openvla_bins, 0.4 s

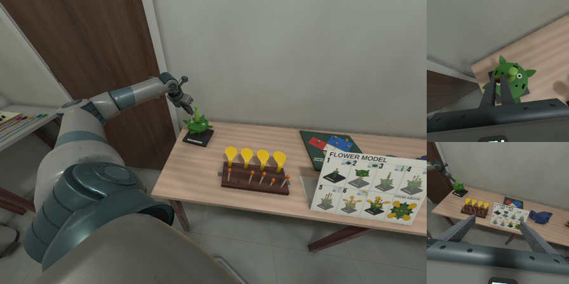R 467 80 -31, 4 -10 99, 100 1 -4, 128. L -142 -185 877, 24 32 92, 87 35 -34, 13. Base. Head 39 44. Camera 1516, 0 -72 -70

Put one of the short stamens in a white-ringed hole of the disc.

128 128 128 128 128 128 255 128 138 138 128 128 128 0 128 128 128 128 128
